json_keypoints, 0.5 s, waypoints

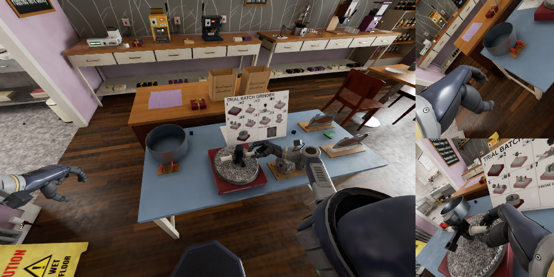R 471 -324 134, 1 90 -43, 100 -1 0, 16, tips 14 31 124, 24 62 125, 6 62 125, -10 43 56, -22 41 51. L 397 380 238, 0 0 -100, -94 34 0, 49, tips 15 -15 125, 24 -79 125, 6 -79 125, -10 -40 66, -21 -39 60. Base. Camera 111 -18 692, 67 -15 -73, -21 -98 0
{"right": {"points": [470.2, -432.3, 185.7, 453.2, -323.8, 134.0, 489.2, -324.2, 133.9], "thumb": [14.3, 31.1, 124.3], "index": [23.6, 62.2, 125.0], "middle": [6.4, 61.9, 125.0], "ring": [-10.2, 42.7, 56.4], "little": [-22.1, 41.4, 51.3]}, "left": {"points": [397.8, 380.2, 357.8, 364.9, 392.0, 237.9, 429.9, 368.1, 237.7], "thumb": [15.0, -14.6, 124.5], "index": [24.1, -78.5, 125.2], "middle": [6.4, -79.1, 125.5], "ring": [-9.5, -40.2, 65.7], "little": [-21.4, -38.8, 59.6]}, "base": [0.0, 0.0, 0.000]}

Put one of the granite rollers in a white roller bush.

{"right": {"points": [470.2, -431.6, 185.7, 443.5, -323.0, 134.1, 498.7, -323.6, 133.9], "thumb": [14.7, 21.8, 124.3], "index": [23.6, 71.6, 124.9], "middle": [6.7, 72.2, 124.9], "ring": [-10.2, 40.5, 62.6], "little": [-21.1, 39.7, 55.9]}, "left": {"points": [397.8, 380.3, 357.9, 364.8, 391.9, 237.9, 430.1, 367.9, 237.8], "thumb": [15.1, -14.3, 124.5], "index": [24.1, -78.7, 125.3], "middle": [6.3, -79.3, 125.5], "ring": [-9.5, -40.2, 65.3], "little": [-21.3, -38.8, 60.0]}, "base": [0.0, -0.2, 0.000]}
